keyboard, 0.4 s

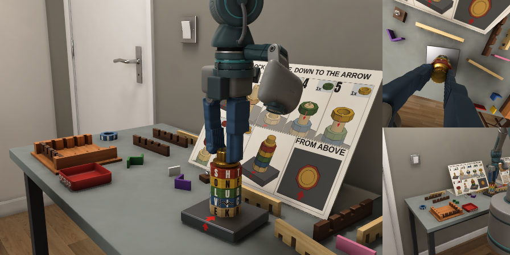R 70 206 650, 0 100 -1, 62 -1 -78, 31. Base. Camera 340, 0 24 97, 100 0 0

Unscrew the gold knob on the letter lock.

> d2 w2 q12 x31
